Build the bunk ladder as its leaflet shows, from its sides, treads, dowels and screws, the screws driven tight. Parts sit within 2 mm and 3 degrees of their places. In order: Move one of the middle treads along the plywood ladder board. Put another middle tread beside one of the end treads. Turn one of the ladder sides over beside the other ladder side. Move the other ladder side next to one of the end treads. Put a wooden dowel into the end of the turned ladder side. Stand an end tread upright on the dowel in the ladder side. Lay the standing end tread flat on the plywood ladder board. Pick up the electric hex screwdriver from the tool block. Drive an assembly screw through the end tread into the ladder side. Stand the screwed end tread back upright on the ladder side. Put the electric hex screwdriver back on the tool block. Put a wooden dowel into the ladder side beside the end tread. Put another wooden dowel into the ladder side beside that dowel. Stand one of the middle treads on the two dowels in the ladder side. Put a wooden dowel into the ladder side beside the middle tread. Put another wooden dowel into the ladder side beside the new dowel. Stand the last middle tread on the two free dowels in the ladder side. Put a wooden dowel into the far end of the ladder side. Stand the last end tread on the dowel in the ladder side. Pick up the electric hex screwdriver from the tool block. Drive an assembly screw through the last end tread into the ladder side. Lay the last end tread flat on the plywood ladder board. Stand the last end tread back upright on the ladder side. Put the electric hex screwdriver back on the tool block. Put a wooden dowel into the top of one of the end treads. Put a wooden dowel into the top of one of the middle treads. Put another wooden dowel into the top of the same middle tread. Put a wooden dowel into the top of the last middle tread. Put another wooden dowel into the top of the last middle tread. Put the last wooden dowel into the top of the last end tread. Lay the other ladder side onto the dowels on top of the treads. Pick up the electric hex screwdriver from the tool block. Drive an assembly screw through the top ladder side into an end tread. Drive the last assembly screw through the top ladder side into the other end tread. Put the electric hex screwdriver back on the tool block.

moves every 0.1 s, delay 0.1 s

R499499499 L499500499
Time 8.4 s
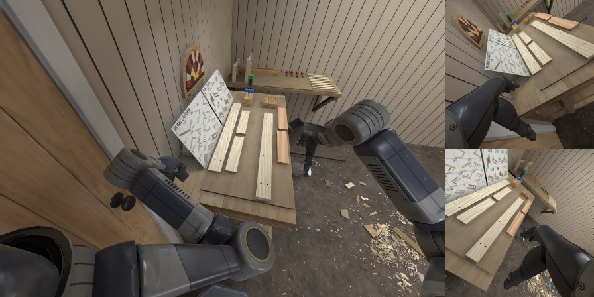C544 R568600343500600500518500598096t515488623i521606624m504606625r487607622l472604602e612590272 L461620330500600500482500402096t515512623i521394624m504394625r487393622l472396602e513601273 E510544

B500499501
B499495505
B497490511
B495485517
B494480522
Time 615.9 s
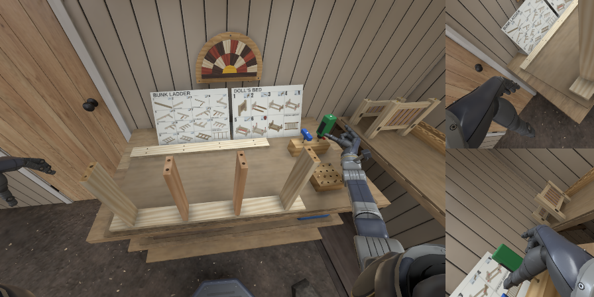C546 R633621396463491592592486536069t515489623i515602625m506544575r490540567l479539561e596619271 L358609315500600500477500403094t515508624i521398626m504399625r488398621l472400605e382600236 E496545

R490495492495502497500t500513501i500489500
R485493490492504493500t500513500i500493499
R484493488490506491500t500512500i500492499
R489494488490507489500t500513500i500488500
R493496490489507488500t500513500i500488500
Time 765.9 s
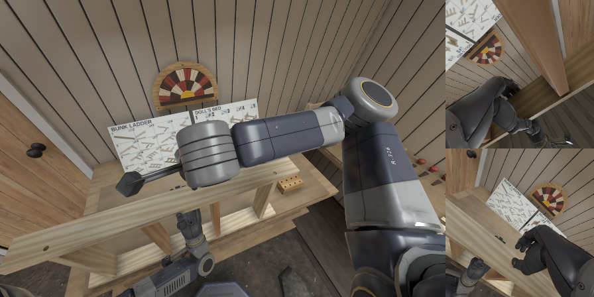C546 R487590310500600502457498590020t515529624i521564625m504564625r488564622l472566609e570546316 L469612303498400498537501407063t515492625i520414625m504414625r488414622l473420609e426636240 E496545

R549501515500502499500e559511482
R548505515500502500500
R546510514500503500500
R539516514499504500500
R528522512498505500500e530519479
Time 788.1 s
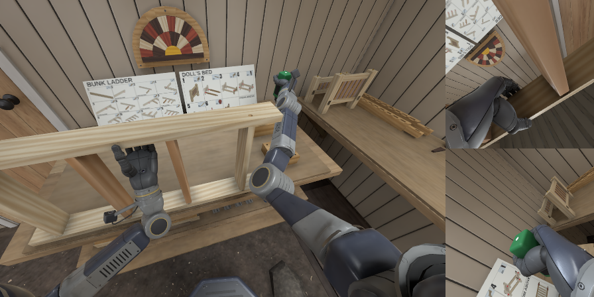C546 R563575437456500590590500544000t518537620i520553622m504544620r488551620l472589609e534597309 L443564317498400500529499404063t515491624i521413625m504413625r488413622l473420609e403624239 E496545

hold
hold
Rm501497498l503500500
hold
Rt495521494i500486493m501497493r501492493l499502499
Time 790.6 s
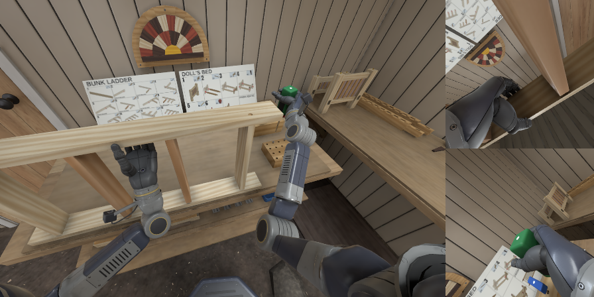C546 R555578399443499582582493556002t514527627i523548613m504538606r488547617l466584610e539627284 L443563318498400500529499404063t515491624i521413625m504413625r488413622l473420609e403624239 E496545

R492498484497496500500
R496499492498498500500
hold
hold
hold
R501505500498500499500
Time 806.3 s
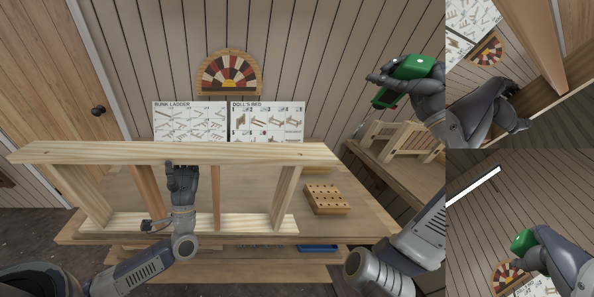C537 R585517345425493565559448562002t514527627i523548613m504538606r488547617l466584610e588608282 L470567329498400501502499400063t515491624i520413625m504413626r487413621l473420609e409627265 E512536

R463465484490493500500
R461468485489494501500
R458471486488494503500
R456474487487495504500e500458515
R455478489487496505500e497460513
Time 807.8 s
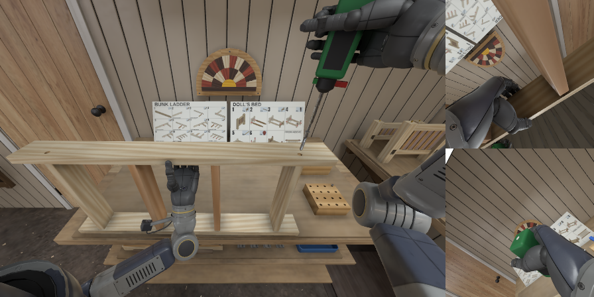C537 R537501329413503550550494587002t514527627i523548613m504538606r488547617l466584610e584576298 L470567329498400501502499400063t515491624i520413625m504413626r487413621l473420609e410628265 E512536

hold
R501501501498500500500
R501504503496500500500
R500505502
R500506499
R500505498
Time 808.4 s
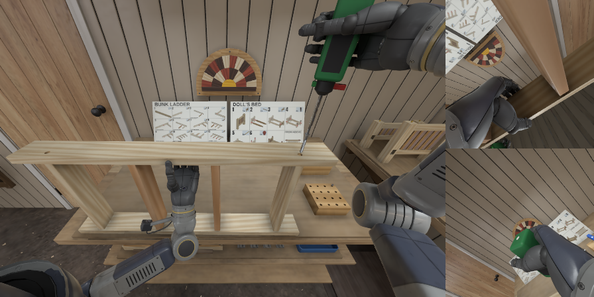C537 R537503331413505550550497587002t514527627i523548613m504538606r488547617l466584610e583577297 L470567329498400501502499400063t515491624i520413625m504413626r487413621l473420609e410627265 E512536

R501505498
R501505499
R500504498
R500504498
R500504498
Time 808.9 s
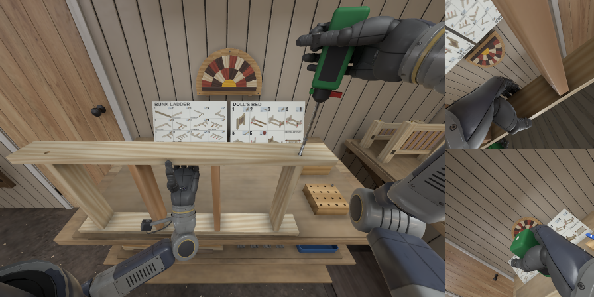C537 R537507330413505550550497587002t514527627i523548613m504538606r488547617l466584610e583580297 L470567329498400501502499400063t515491624i520413625m504413626r487414621l473420609e410627265 E512536

R501506499499501500500
R501507498
R500505498
hold
hold
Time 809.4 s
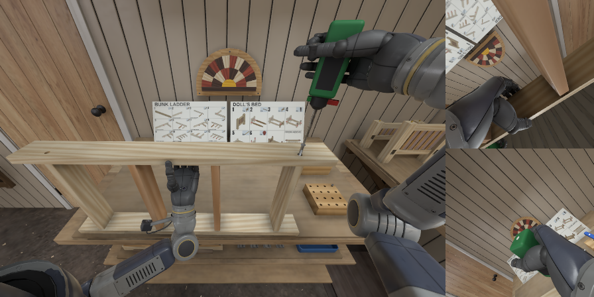C537 R537510331414504550550498586002t513527627i523548613m504538606r488548617l466584610e583583297 L470567329498400501502499400063t515491624i520413625m504413626r487414622l473420609e410628265 E512536

hold
R501500498
R501501498500501500500
R500502498500501501500
R500503497500501501500
R500503497500501501500
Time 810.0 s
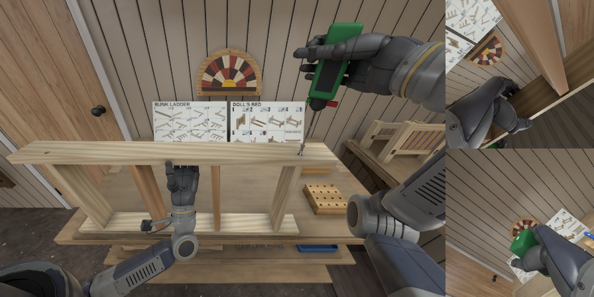C537 R537510330414504551551497586001t513527627i523548613m504538606r488548617l466584610e583584296 L470567329498400501502499400063t515491624i520413625m504413626r487414622l473420609e410627265 E512536

R500504499500501501500l499499500 Lt504438474
R500506500500501502500
R500507500500502502500l498498500
hold
R499507501l498498499
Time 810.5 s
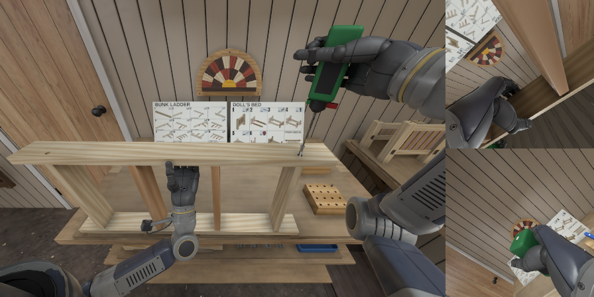C537 R537511330415503553553496585002t514527627i523548613m504538606r488548617l465583610e583586297 L470567329498400500502500400063t515492624i520414625m504414626r487414622l473420609e410628266 E512536

R500507502
hold
R500506501
Rl499499499
Rl498498499
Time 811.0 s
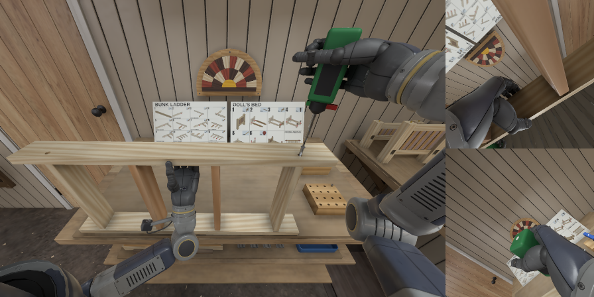C537 R537512330415503553552496585002t513527627i523548613m504538606r488548617l464581609e583586296 L470567329498400500502500400063t515492624i520414625m504414626r487414622l473420609e410628265 E512536

R500505500
hold
Rl500499499
R500504501
hold
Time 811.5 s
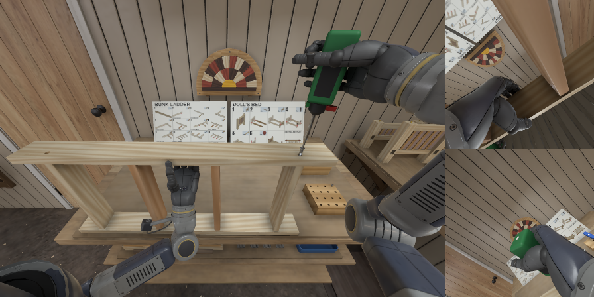C537 R537512330415503552552496585002t513527627i523548613m504538606r488548617l462579608e583587296 L470567329498400500502499400063t515492624i520414625m504414626r487414622l473420609e410628265 E512536

R500503500
Rl499499499
hold
R500502499l498498499
R500502499l498499499
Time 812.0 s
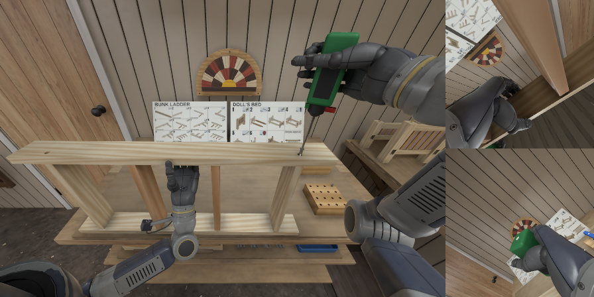C537 R537513330415503552552497585002t513527627i523548613m504538606r488548617l462577607e583588296 L470567329498400501502499400063t515492624i520414625m504414626r487414622l473420609e410627265 E512536

Rl498498499
Rl499499498
R501501499
hold
hold
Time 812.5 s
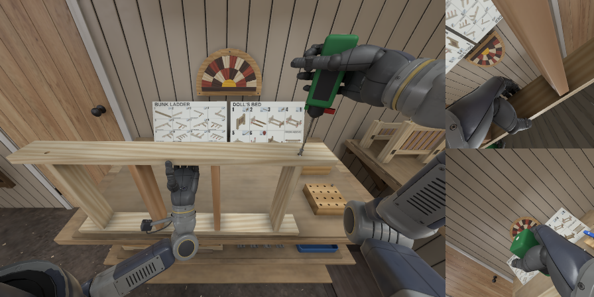C537 R537514330414502552552497586002t512526627i523548613m504538606r488548617l460575604e583588295 L470567329498400501502499400063t515492624i520414625m504414626r487414622l473420609e410627265 E512536

R500500499
R500500499
hold
R500500498
hold
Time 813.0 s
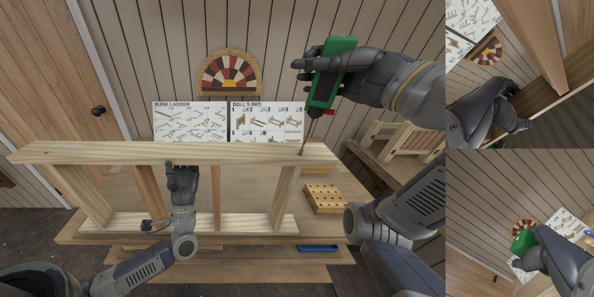C537 R537514330414502552552497586002t512526627i523548613m504538606r488548617l460575604e582589295 L470567329498400501502499400063t515492624i520414625m504414626r487414622l473420609e410627265 E512536

R500500499
hold
R500500499
hold
hold
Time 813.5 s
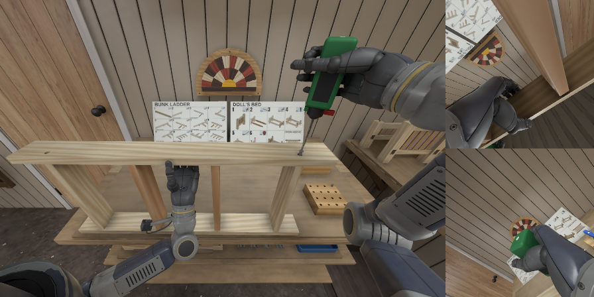C537 R537514330414502552552497586002t512526627i523548613m504538606r488548617l460575604e582589295 L470567329498400501502499400063t515492624i520414625m504414626r487414622l473420609e410627265 E512536

R500501499
hold
hold
hold
R501501499
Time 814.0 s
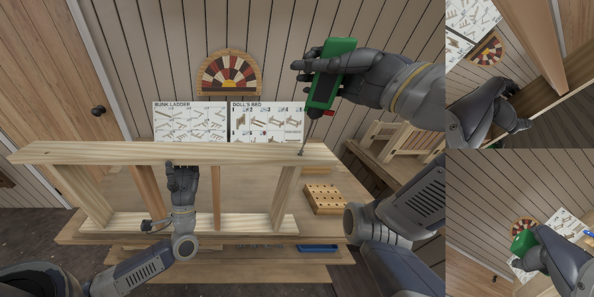C537 R537514330414502552551497586002t512526627i523548613m504538606r488548617l460575604e583589295 L470567329498400501502499400063t515492624i520414625m504414626r487414622l473420609e410627265 E512536

hold
hold
R500502500
hold
hold
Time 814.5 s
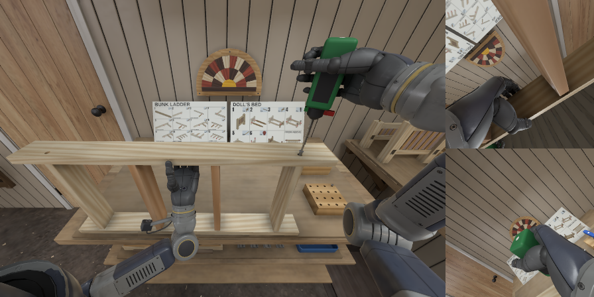C537 R537515330414502552551497586002t512526627i523548613m504538606r488548617l460575604e583589295 L470567329498400501502499400063t515492624i520414625m504414626r487414622l473420609e410627265 E512536

hold
R501502500
hold
R501503499
Lt503438474i501537492m501521495
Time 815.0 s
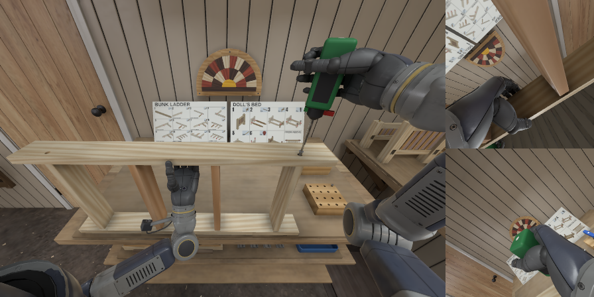C537 R537515330414503551551497586002t513526627i523548613m504538606r488548617l460575604e583589295 L470567329498400501502499400063t515492624i520414625m504414626r487414622l473420609e410628265 E512536

hold
hold
R500503501e502507498
hold
R501504500
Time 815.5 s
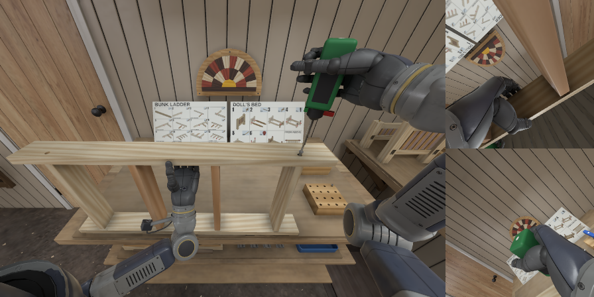C537 R537515330414503551551497586002t513527627i523548613m504538606r488548617l460575604e584590295 L470567329498400501501499400063t515492624i522414625m504414625r488414622l473420609e410627265 E512536

hold
hold
hold
R501504501
hold
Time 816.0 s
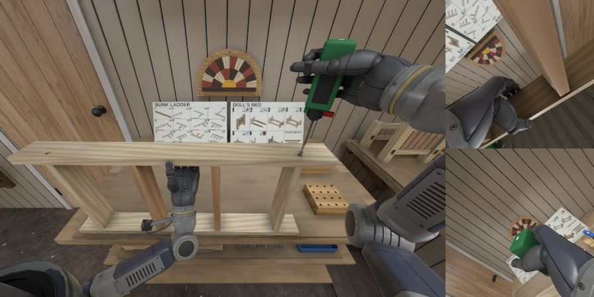C537 R537515330414503551551497586002t513527627i523548613m504538606r488548617l460575604e584590295 L470567329498400500501500400063t515492624i522414625m505414625r488414622l473420609e410627265 E512536

hold
hold
hold
hold
hold
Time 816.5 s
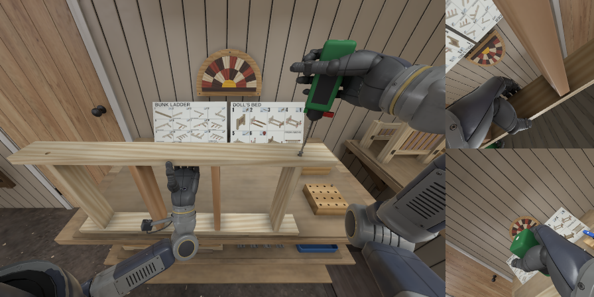C537 R537515330414503551551497586002t513527627i523548613m504538606r488548617l460575604e584590295 L470567329498400500501500400063t515492624i522414625m505414625r488414622l473420609e410627265 E512536

hold
hold
hold
hold
hold
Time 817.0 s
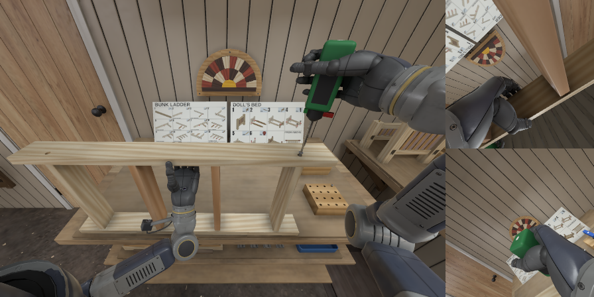C537 R537515330414503551551497586002t513526627i523548613m504538606r488548617l460575604e584590295 L470567329498400500501500400063t515492624i522414625m505414625r488414622l473420609e409627265 E512536

hold
hold
hold
hold
hold
